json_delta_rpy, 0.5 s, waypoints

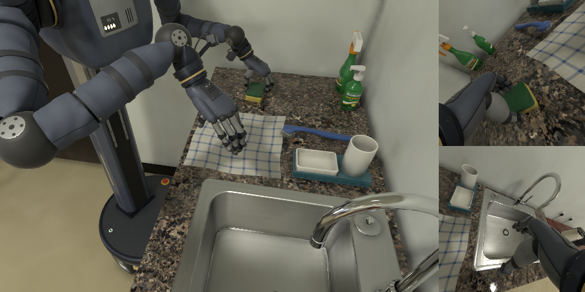R 508 -64 1138, 0 0 -100, 100 0 0, 96, tips 15 -12 123, 21 106 124, 4 106 125, -13 107 122, -28 104 102. L 338 408 941, 0 0 -100, -96 -30 0, 57, tips 15 -9 125, 21 -81 126, 4 -80 126, -13 -80 121, -27 -81 109. Base. Camera 806 -469 1589, -43 57 -70, 80 60 0

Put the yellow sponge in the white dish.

{"right": {"position": {"x": 0.0, "y": 0.0, "z": 0.1}}, "left": {"position": {"x": -0.1, "y": 0.0, "z": -0.2}, "rotation": {"roll": 0.0, "pitch": -0.1, "yaw": 0.1}, "grip": 0.31, "thumb": {"thumb_x": 0.3, "thumb_y": -13.6, "thumb_z": -0.4}, "index": {"index_x": 0.0, "index_y": 9.0, "index_z": -1.6}, "middle": {"middle_x": -0.1, "middle_y": 7.3, "middle_z": -0.7}, "ring": {"ring_x": -0.1, "ring_y": 8.6, "ring_z": 0.1}, "little": {"little_x": 0.0, "little_y": 7.6, "little_z": 0.0}}}
